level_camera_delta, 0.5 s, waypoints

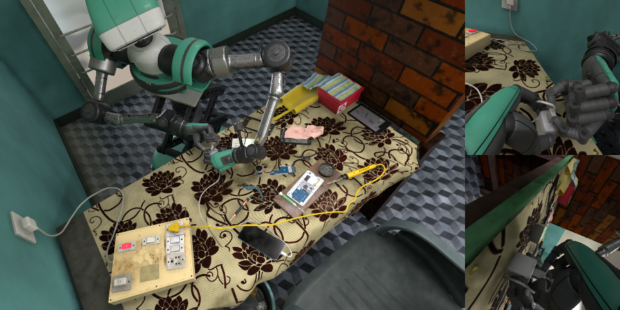R -135 877 659, 48 36 -80, 85 2 53, 3, tips 16 34 107, 18 59 109, 7 45 62, -10 43 56, -22 42 51. L -141 909 660, -38 65 66, 86 0 51, 32, tips 15 -20 125, 25 -67 126, 10 -68 126, -10 -43 56, -22 -41 51. Camera 937, -6 81 58, 100 7 0

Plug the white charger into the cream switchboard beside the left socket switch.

R500497500500500500497t503523483i506477482m500500500r500499500l500500500 L501500500500500501485t505454481i496525491m495525488r500500500l500500501
